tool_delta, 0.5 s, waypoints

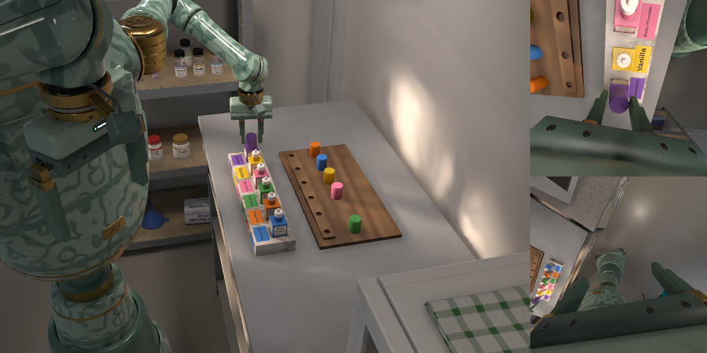R -188 379 476, 0 100 0, -54 0 -84, 110. L -37 777 1252, 0 100 -1, -100 0 -8, 37. Base. Camera 879, 0 59 81, 100 0 0

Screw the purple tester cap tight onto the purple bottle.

R500500500 L500500500500500372500 B500500500
